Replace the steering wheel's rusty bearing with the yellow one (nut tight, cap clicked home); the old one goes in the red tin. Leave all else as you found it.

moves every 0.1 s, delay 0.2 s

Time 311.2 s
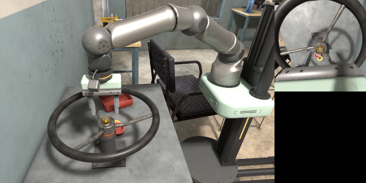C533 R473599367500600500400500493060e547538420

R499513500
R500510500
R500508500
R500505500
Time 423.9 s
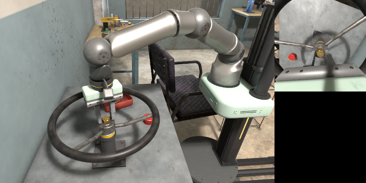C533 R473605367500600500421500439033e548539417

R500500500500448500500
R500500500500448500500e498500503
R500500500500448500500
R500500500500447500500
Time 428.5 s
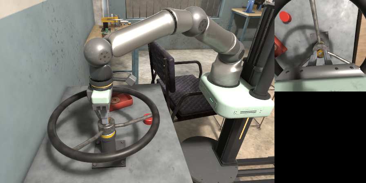C533 R473605367500600500492500400022e547539419

R500500500500552500500
R500500500500552500500
R500500500500552500500
R500500500500552500500
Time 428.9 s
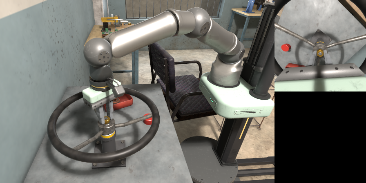C533 R473606367500600500417500445022e549539416

R500500500500552500500
R500500500500553500500
R500500500500549500511
R500500500500530500500
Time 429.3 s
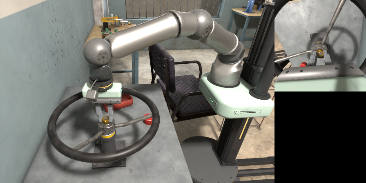C533 R473606367500600500401500512022e550540414

R500500500500510500500
hold
R500500500500496500500
R500500501500477500500
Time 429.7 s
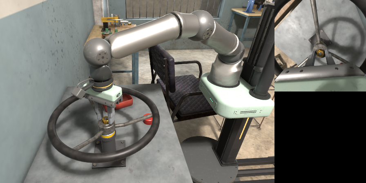C533 R473606367500600500412500547033e551541413

R500500501500458500500
R500500500500450500500
R500500499500448500500
R499500500500447500500
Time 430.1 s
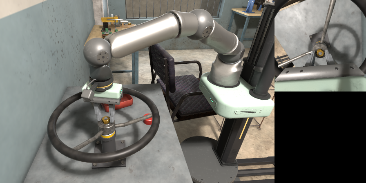C533 R473606367500600500400500496033e550540415

R500500501500447500500
R500500500500448500500
R500500500500448500500
R500500500500447500500
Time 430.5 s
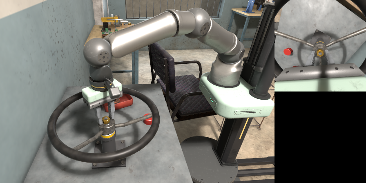C533 R473606367500600500427500432033e549539417

R500500500500447500500
R500500500500448500500
R500500500501448500500
R500500500500448500500
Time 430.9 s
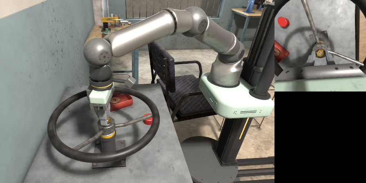C533 R473606367500600500499500400033e547539419

R500500500500448500500
R500500501500448500500
R501500500500448500500
R500500500500448500500
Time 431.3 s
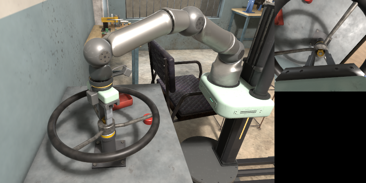C533 R473606367500600500578500437033e544539422

R500500500500447500500
R500500500500447500500
R500500500500448500500
R500500500500448500500
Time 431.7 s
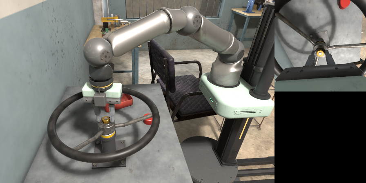C533 R473606368500600500600500503033e543539424

R500501500500448500500
R500500500500448500500
R500500500500448500500
R500500500500448500500
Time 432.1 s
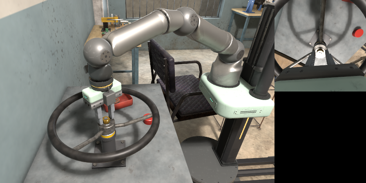C533 R473606367500600500567500574033e541540427

R500500499500451500500
R500500500500470500500
R500500500500490500500
hold
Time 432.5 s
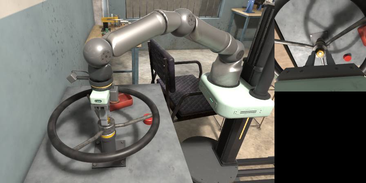C533 R473606367500600500500500600033e539542428

R500500500500500501467
hold
hold
hold
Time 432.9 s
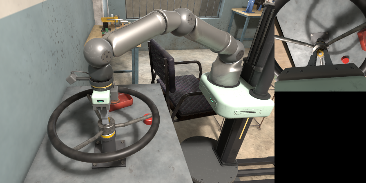C533 R473606367500600500497500600022e539541429

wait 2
R500500500500523500500
R500500500500545500500
R500500500500552500500
R500500500500552500500
R500500500500552500500
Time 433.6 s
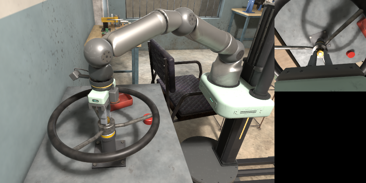C533 R473606367500600500530500595022e540541428

R500500500500553500500
R500500500500553500500
R500500500500552500500
R500500500500552500500
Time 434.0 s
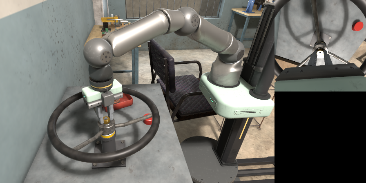C533 R473606367500600500594500535022e542540425

R500500500500553500500
R500500500500553500500
R500500500500552500500
R500500500500552500500
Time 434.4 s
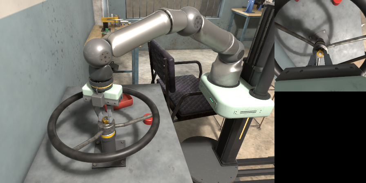C533 R473606367500600500594500465022e544540423

R500500500500553500500
R500500500500553500500
R500500500500553500500
R500500500500553500500
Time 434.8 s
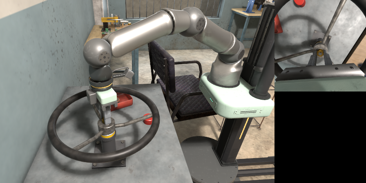C533 R473606367500600500540500408022e545539421

R500500500500552500500
R500500500500552500500
R500500500500553500500
R500500500500553500500
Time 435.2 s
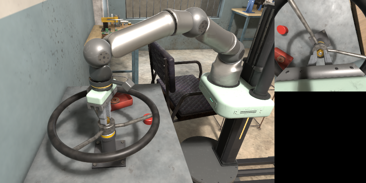C533 R473606367500600500452500412022e548539418

R500500500500551500500
R500500500500542500500
R500500500500534500500
R500500500500531500500
